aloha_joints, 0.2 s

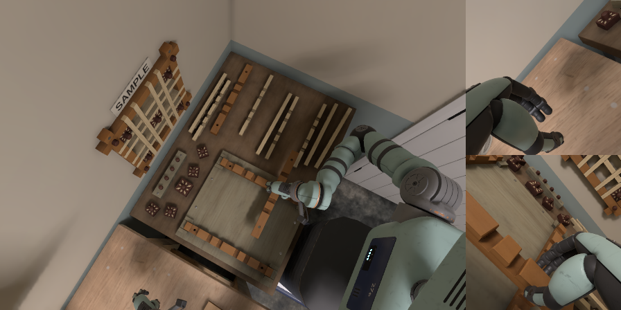R joints 28 41 -52 137 52 -121 111, 349 -124 80, 1 0 -100, 100 2 1, 23, tips 13 22 104, 18 57 105, 3 58 105. L joints 34 60 -28 94 69 -74 51, 545 358 110, 0 0 -100, -100 0 0, 25, tips 12 -20 104, 18 -58 105, 4 -58 105. Torso joints 313. Base. Camera 410 89 1091, 13 -25 -96, -88 -48 0
[0.587, 1.048, -0.485, 1.648, 1.202, -1.290, 0.899, 0.31, 0.012, -0.020, 0.104, 0.018, -0.058, 0.105, 0.004, -0.058, 0.105, 0.487, 0.709, -0.906, 2.384, 0.904, -2.118, 1.931, 0.29, 0.013, 0.022, 0.104, 0.018, 0.057, 0.105, 0.003, 0.058, 0.105, 0.313, 0.000, 0.000, 0.000]

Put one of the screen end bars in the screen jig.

[0.586, 1.049, -0.484, 1.649, 1.203, -1.288, 0.898, 0.31, 0.012, -0.020, 0.104, 0.017, -0.058, 0.105, 0.004, -0.058, 0.105, 0.450, 0.497, -0.973, 2.382, 0.914, -2.394, 2.069, 0.10, 0.014, 0.037, 0.100, 0.017, 0.048, 0.102, 0.004, 0.052, 0.104, 0.313, 0.000, 0.000, 0.000]
